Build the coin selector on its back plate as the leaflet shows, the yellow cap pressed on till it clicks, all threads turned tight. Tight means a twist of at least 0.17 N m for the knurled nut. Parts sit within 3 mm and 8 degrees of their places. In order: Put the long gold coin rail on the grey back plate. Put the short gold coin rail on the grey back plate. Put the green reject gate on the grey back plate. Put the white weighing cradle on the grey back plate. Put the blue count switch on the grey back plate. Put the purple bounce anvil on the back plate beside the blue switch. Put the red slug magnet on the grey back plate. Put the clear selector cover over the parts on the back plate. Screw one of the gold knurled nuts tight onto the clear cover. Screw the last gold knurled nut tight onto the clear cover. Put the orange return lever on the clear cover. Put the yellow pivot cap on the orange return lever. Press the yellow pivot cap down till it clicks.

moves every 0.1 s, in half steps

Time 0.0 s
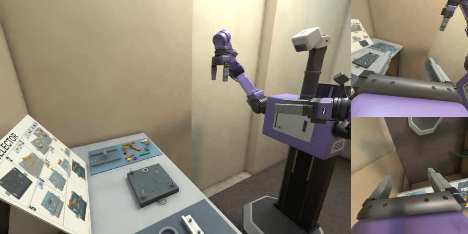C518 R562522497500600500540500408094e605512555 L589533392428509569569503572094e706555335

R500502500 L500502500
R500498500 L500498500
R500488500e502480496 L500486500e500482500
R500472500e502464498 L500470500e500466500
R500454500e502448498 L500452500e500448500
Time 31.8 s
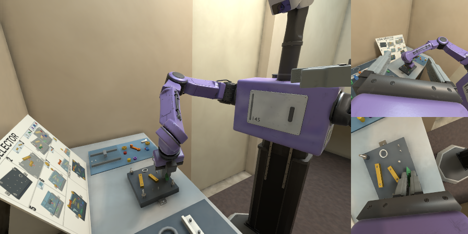C518 R489596384486590540594500533011e499520441 L556504332411509544545503589094e685526312

R500502500
hold
R502504500
R502506500
R500510500
R500512500
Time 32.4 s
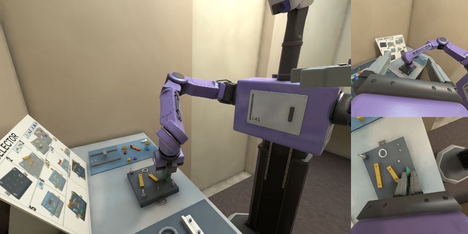C518 R489596384486590540594500533011e499520441 L556504332411509544545503589094e685526312

R500516500
R500518500
R500514500
hold
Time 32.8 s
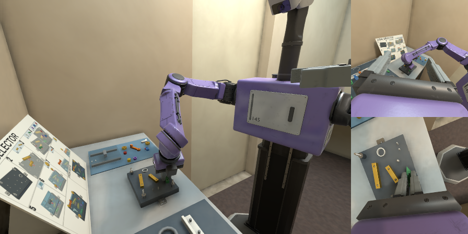C518 R489599384486590540594500534011e499521441 L556504332411509544545503589094e685526312

hold
hold
R500502500500500500513
hold
hold
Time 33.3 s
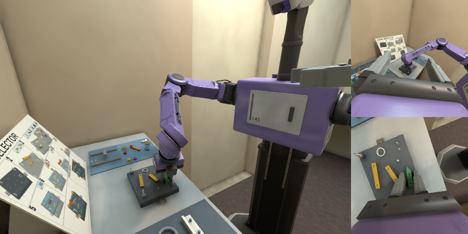C518 R489599384486590540594500533024e499522441 L556504332411509544545503589094e685526312

hold
R500496500
R500486500
R496466506500498500500e499482516
R493442518500490500500e497468532
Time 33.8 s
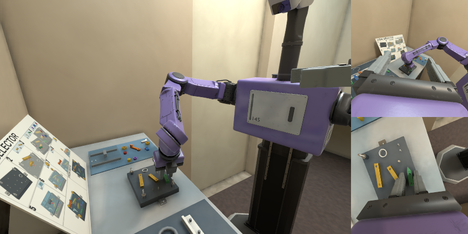C518 R488595384485590540594500534024e499520441 L556504332411509544545503589094e685526312

R481438541500476498500e490470560
R468452569500458500500e483478593
R455476595500444500500e478500625
R448492612500434500500e481518649
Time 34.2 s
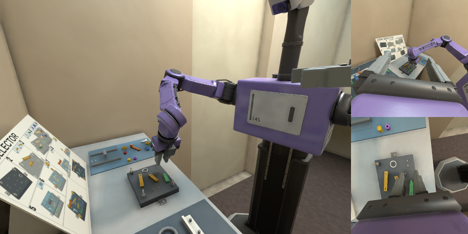C518 R483587396476591535583500556024e497517455 L556504332411509544545503589094e685526312

R444498620502430500500e491532662
R444502620502428500500e505546668
R446502620502428500500e523554671
R446502620502428502500
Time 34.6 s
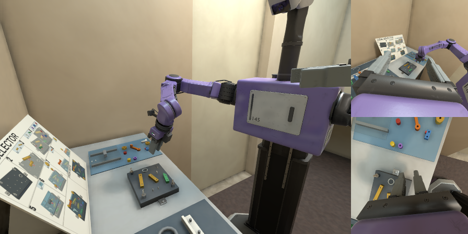C518 R473587416464591522552500585024e496524483 L556504332411509544545503589094e685526312

R444502622502428502500
R444502622500428502500
R444502622500428500500
R444502622502428500500
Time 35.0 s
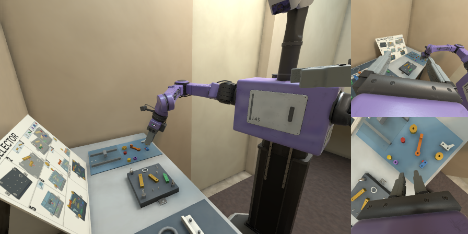C518 R464587436458591505513501599024e509534511 L556504332411509544545503589094e685526312

R444502620502426502500
R444502620502426502500
R446504616500428502500
R449504608500434502500
